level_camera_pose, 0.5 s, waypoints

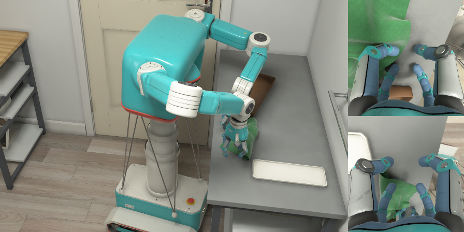R 244 1028 1155, -2 100 1, -61 -2 79, 55, tips 0 -34 124, 35 0 123, 0 35 123, -35 0 123. L 263 1098 1401, -12 98 15, -79 0 -61, 39, tips 0 26 123, 23 0 122, 0 -26 123, -26 0 123. Base. Camera 1114, 1 60 80, 100 -2 0
R561757539498600501439498579055t500500500i500500500m500500500r500500500 L566775600488598515421500439039t500500500i500500500m500500500r500500500 B500500500

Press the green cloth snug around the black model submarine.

R561757539498600501439498579056 L565771600488598515421500439039i512500504
